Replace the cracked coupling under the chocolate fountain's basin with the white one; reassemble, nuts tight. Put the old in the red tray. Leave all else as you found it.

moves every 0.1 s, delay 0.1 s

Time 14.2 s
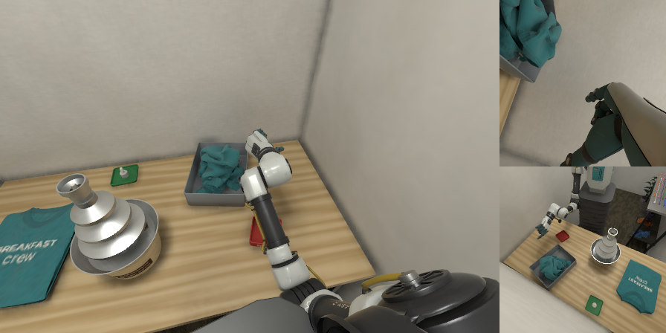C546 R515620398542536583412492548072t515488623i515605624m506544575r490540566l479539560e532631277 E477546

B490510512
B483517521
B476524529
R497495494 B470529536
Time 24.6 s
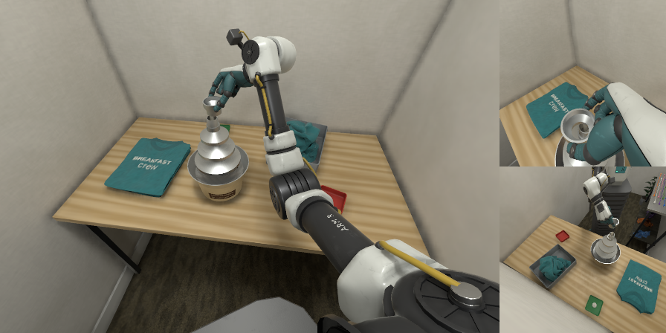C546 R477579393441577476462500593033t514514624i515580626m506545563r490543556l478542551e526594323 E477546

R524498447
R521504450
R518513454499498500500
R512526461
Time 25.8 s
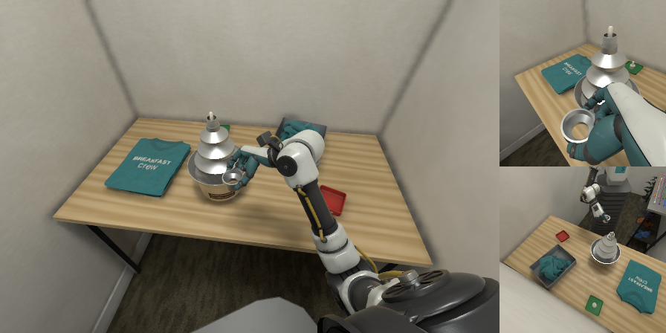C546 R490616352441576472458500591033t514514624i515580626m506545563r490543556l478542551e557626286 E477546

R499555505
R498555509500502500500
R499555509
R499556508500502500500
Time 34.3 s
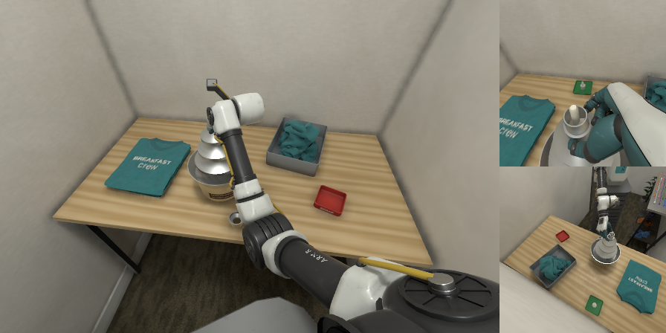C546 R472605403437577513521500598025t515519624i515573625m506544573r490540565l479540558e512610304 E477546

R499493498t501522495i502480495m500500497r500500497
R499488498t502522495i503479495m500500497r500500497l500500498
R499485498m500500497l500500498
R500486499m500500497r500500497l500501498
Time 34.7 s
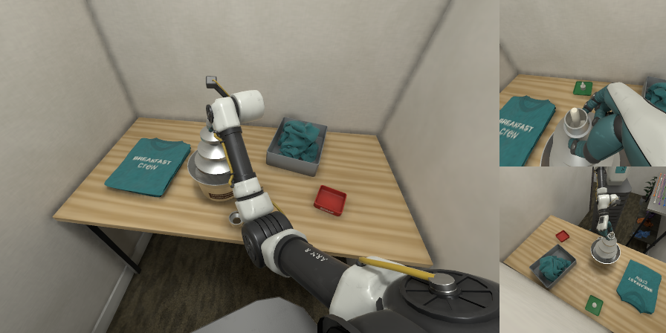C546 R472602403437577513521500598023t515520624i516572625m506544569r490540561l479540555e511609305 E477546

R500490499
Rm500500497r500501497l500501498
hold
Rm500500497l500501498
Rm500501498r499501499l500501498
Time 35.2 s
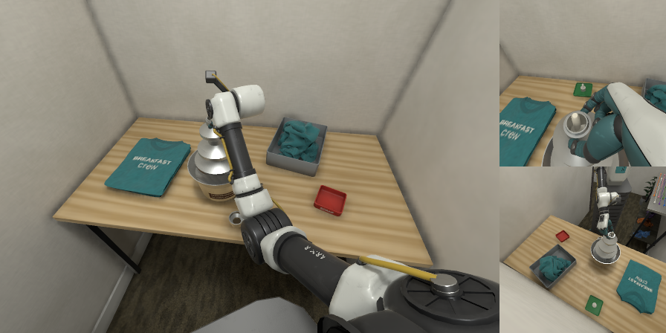C546 R472600403437577513521500598024t515520624i516572625m506544565r490541558l479541552e511608306 E477546

R499494498
R499487498
R499473498m500501499r500501499
R499460498
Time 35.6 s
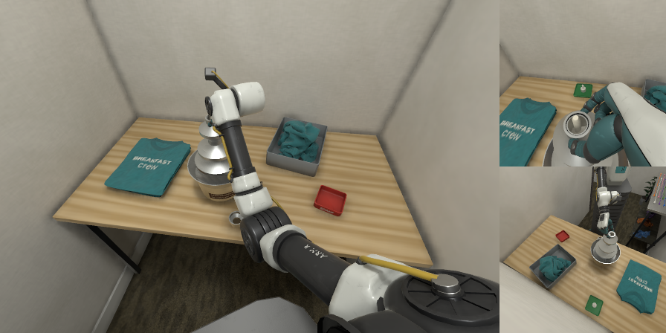C546 R472598403437577513521500598024t515520624i516572625m506545563r490542557l478542551e511607307 E477546

R502451498
R506449498
R517456497500501500500
R531468496500502500500
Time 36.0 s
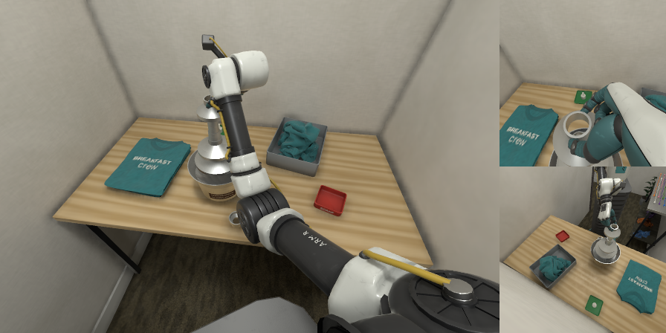C546 R475577402437577514521500598024t515520624i516572625m506545562r490542556l478542551e510597315 E477546

R543480495500503500500
R551486494500504500500
R554493494499504500500
R553498495499504500500
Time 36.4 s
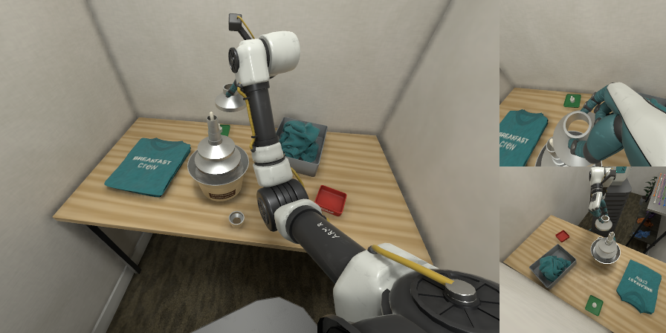C546 R492572401438577516526500597024t515520624i516572625m506545562r490542556l478542551e519598319 E477546

R548509498500505500500
R540521501500505500500
R534534504500505501500t504522495i502480495r500501500
R530541507500505501500
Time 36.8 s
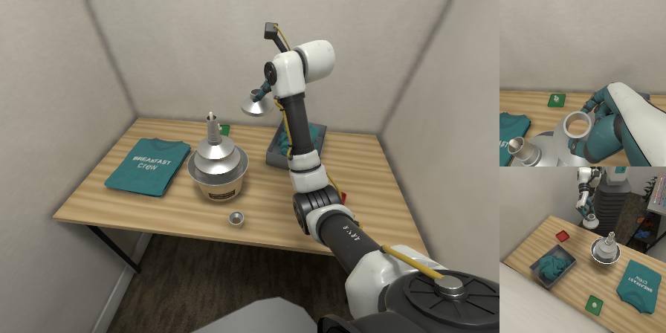C546 R512580402439576520533501594024t515520624i516572625m506545562r490542556l478542551e544605317 E477546

R529545508500505500500
R529547508500505500500
R527547508500505500500
R523546508500505500500
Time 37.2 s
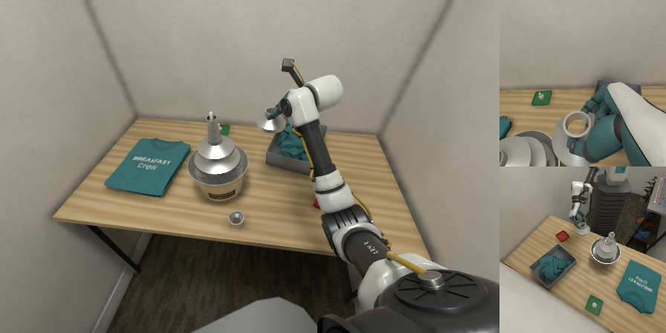C546 R522597406440576524538502592024t517520624i516572625m506545562r490543556l478542551e556610310 E477546

R514548509500504500500t500521495
R504550509500503500500
R495552510500502500500
R490552510500502500500
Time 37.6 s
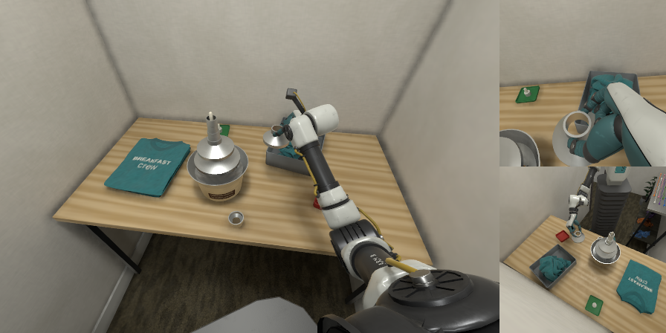C546 R527617410441576526543502590024t516520624i516573625m506545562r490543556l478542551e560615303 E477546

R488552510
R488552510
R488552510500501500500
R488552510
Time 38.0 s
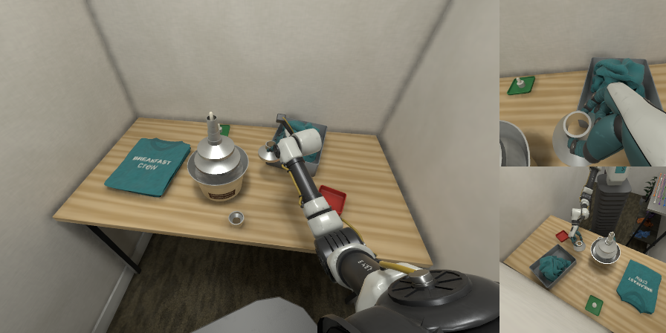C546 R522642415441576527544503590024t516520624i516573625m506545562r490543556l478542551e550619301 E477546

R489551510
R490548508501501500500
R493542506
R496536502500501500500
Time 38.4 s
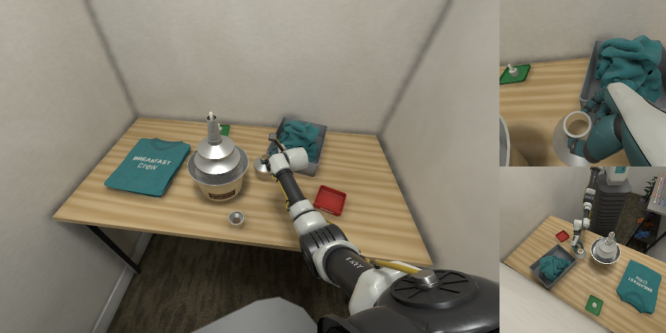C546 R519661419441576527544503590024t516520624i516573625m506545562r490543556l478542551e543619302 E477546

R498527500
R499521499
R500515499
R500508499
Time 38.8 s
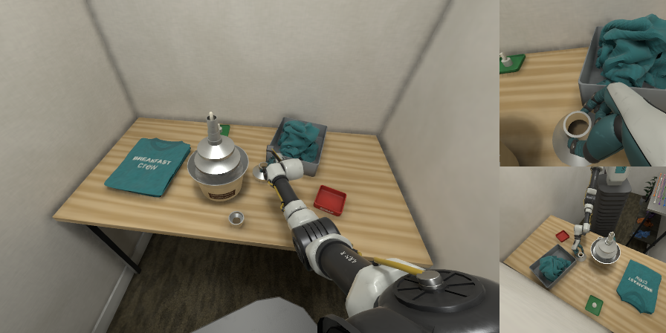C546 R518674419441576527545503589024t516520624i516573625m506545562r490543556l478542551e539616306 E477546

R499503499t501511498i501489498
Rt500501500i500499500
Rt500498500i500502500
Rt500496500i500504500
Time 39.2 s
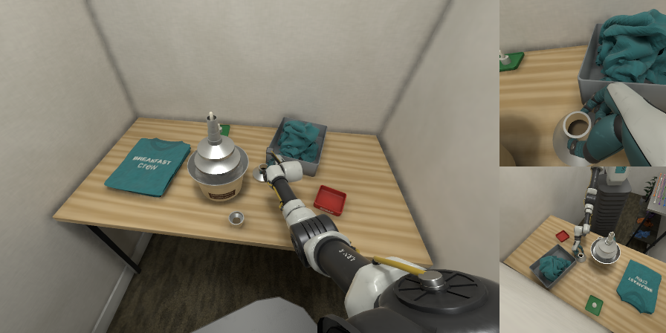C546 R518675420441576528545503589026t516518624i516573625m506545562r490543556l478542551e538615307 E477546

Rt500493500i500508500m500499503r500499502l500499501
Rt500493500i500508500m500499506r500500504l501497503
Rt500496500i500505500r500499504l500499504
Rm500500506r500497504l500499503
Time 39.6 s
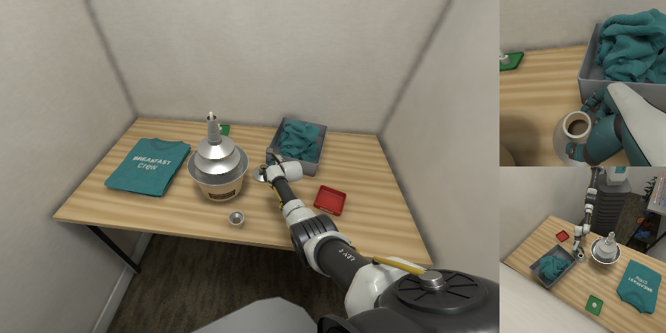C546 R518675420441576527545503589036t516512624i515581625m506544567r490542559l478540553e538615307 E477546

Rm500500506r500497504l500501504
Rt499500500m500499505r500499505l501499505
hold
Rr500500502
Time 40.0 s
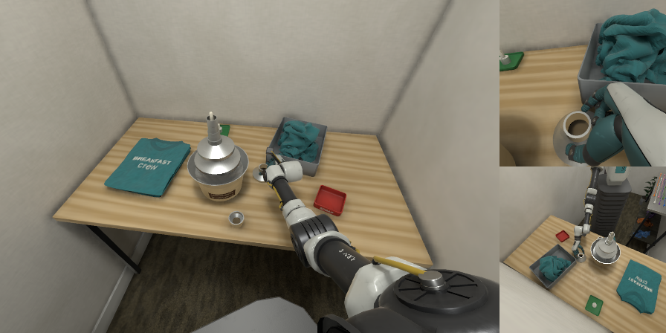C546 R518675420441576527545503589037t515511624i515582625m506543573r490540565l479539559e538615307 E477546

Rm500500501r500500501
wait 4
R500497499
hold
hold
hold
R503493497
R507487494
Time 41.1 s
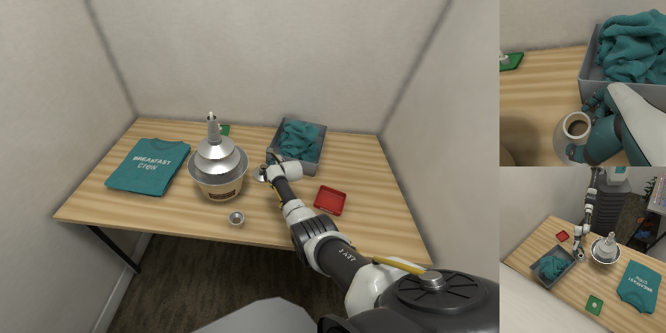C546 R518675420441576527545503589037t515511624i515582625m506543574r490540566l479539559e538615307 E477546

R513479491
R516471489
R511462489501498499500
R501457490501496497500t500494500i499506500
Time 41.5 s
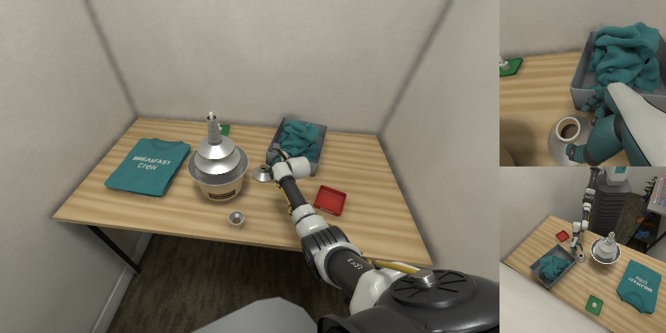C546 R524664416441576527545502589037t515511624i515582625m506543574r490540566l479539559e547620300 E477546

R488452492501494496500i499507500
R480449494501493495500
R475449494501492495500i500502500
R474449493502491496500
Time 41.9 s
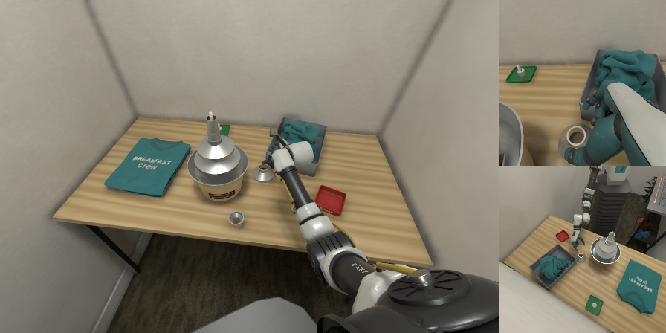C546 R519647414444579524538499593046t515506624i515589625m506543574r490540566l479539559e547621299 E477546

R474449491501491500500
R475451488500490504500
R474453485499490508500
R472457483498490511500
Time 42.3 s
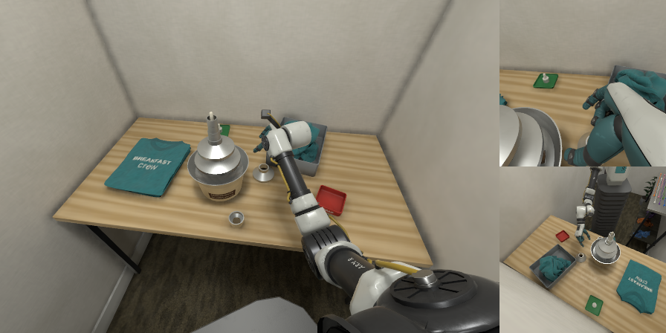C546 R509628410440578518526498597046t515505624i515589625m506543574r490540566l479539559e545619302 E477546

R467462484499493510500
R462466485500496507500
R457473486501499503500
R456479488501502501500
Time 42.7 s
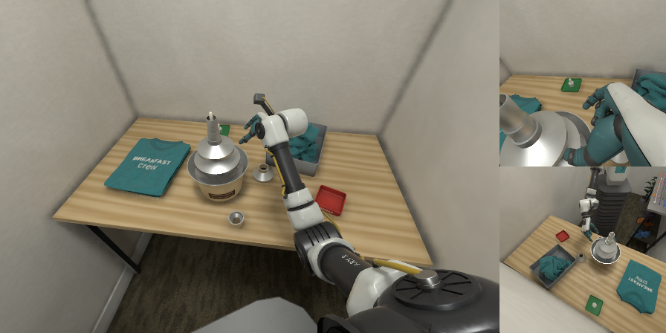C546 R495613404430571512518502598046t515505624i515589625m506543574r490540566l479539559e540618304 E477546

R465485491501502499500
R477490493501502499500
R490494496
hold
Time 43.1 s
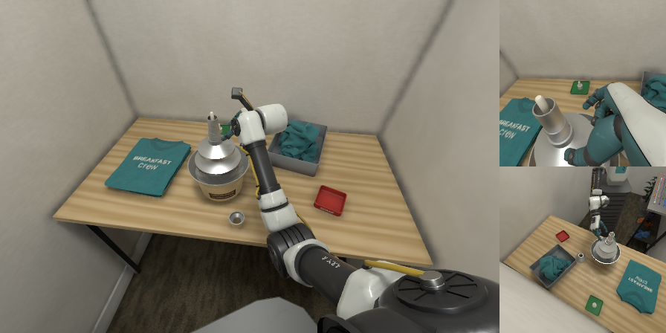C546 R483608401431571514521500598046t515505624i515589625m506543574r490540566l479539559e526617302 E477546

R500498499
hold
hold
hold
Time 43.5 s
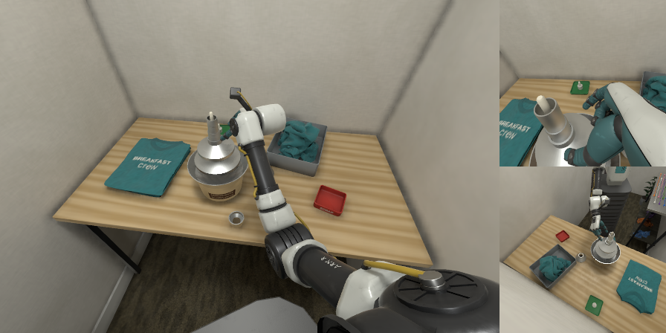C546 R482608401431571515521500598046t515505624i515589625m506543574r490540566l479539559e524617302 E477546

hold
R499499498
hold
hold
R499498499
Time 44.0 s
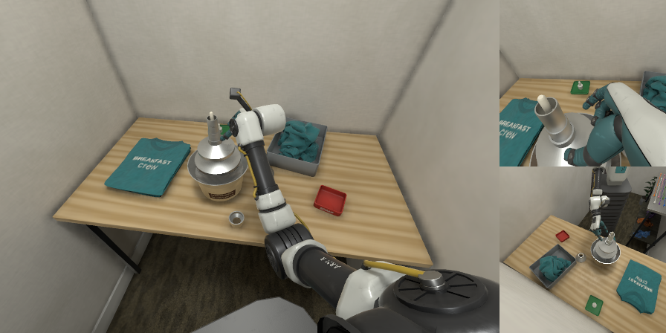C546 R482608401431571515521500598046t515505624i515589625m506543574r490540566l479539559e524617302 E477546

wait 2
R495502499
R491507500
R486513501
R483516502
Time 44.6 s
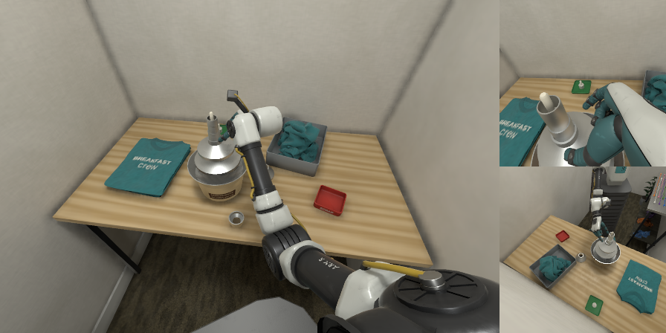C546 R480610401431571514521500598046t515505624i515589625m506543574r490540566l479539559e522617301 E477546

R481517502
R483514502
R488510501t500506500i500494500m500500499
R493506500t500503500i500497500m500501500
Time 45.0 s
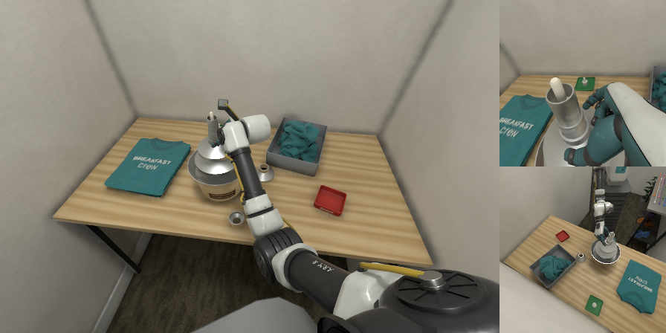C546 R473618402431571514520500598046t515505624i515589625m506543574r490540566l479539559e518617299 E477546

R497502499t501508500i501492500m500500499r500500499l500500499
Rt500499500i500501500m500500501r500500501l500500501
Rr500500501
R499498499t500504500i500494500r500500501l500500501
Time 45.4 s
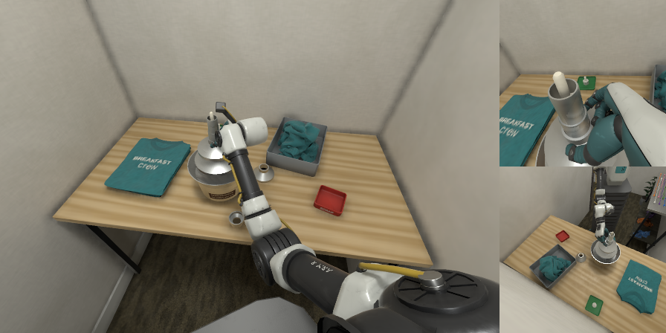C546 R472619403431571515521500598040t515509624i515584625m506544574r490540566l479539560e517617299 E477546

Rt500511500i500488500
hold
Rt500503500i500498500m500500499r500500499l500500499
Rt501509499i501492499m500500497r500500498l500500498
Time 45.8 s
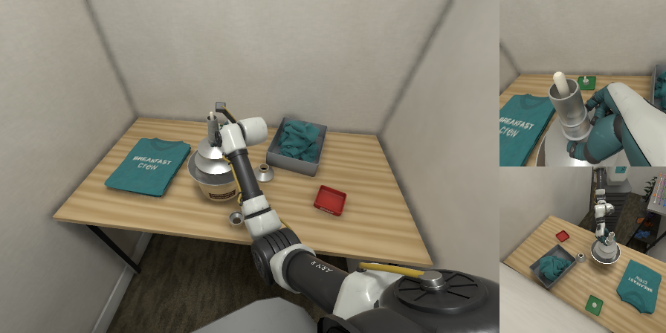C546 R472619403431571515521500598030t515515625i515577626m506544574r490540566l478539560e517617299 E477546

Rt501517497i502483496r500500497l501500497
Rt501520496i502480495m500500497r500500497
R499493498t502523495i503477494m500500497r500500497l501501497
R499488498m500500497r500500497
R499484499i503478495m500500497r500500497l500500498
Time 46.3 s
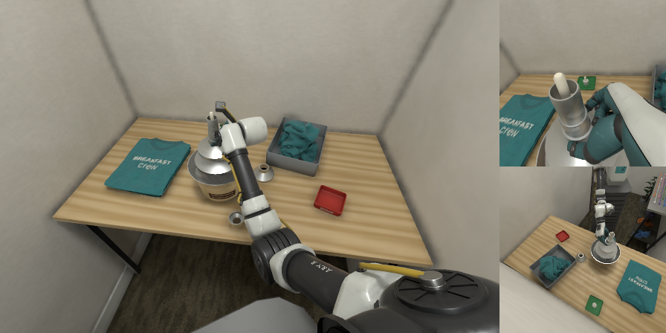C546 R472617403431571515521500598028t515517624i516575625m506544570r490540562l479540556e516616299 E477546

R500486499i502478495m500500497r500500497l500500498
R500490498
R500495498m500500497r500501497l500501498
hold
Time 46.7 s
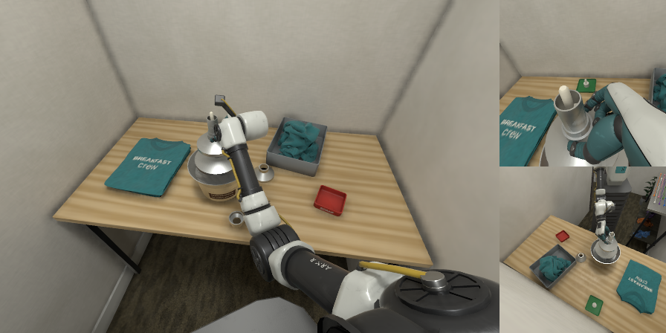C546 R472614403431571515521500598028t515517624i515575625m506544567r490540559l479540554e516615300 E477546

Rm500500497l500501498
Rm500501498r499501498
R499493499
R499486498
R499472498m500501499r500502499l500501499
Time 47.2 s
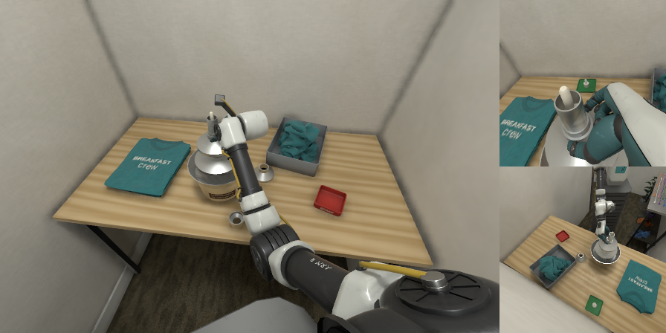C546 R472614403431571514521500598028t515517624i515575625m506545564r490541557l478541552e516615300 E477546

R499458498
R499446499
R499441498
R503441497500501500500
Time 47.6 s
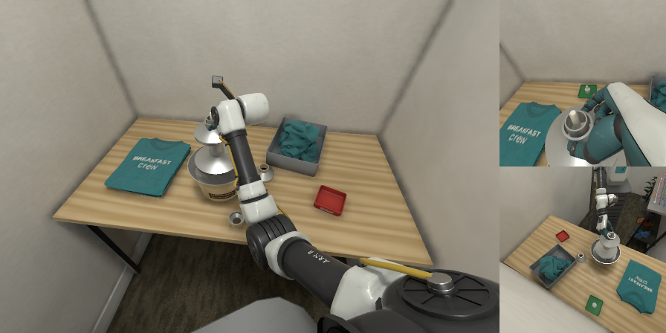C546 R472599403431571515521500598029t515517624i515575625m506545563r490543556l478542551e513610305 E477546

R508444494500503500500
R518451489500507500500
R529458483500511500500
R538466479500515500500
